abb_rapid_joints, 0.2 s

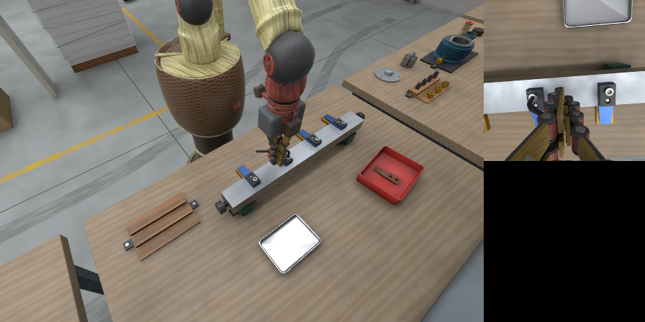R joints 30 19 29 83 0 50 -10, 563 -304 1020, 0 1 -100, -35 -94 -1, 0. Torso joints 274. Base. Camera 720 -650 1501, -37 48 -80, 81 59 -3
MoveAbsJ [29.8,18.7,28.8,82.7,0.5,49.5,-9.8], vmax, fine, tool0;
g_MoveTo 0.0;
Set_torso [273.6];
Set_base [0.0,0.0,0.0];

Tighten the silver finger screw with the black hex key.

MoveAbsJ [27.4,13.1,31.1,89.2,-0.1,46.7,-7.1], vmax, fine, tool0;
Set_base [0.0,-0.1,0.0];
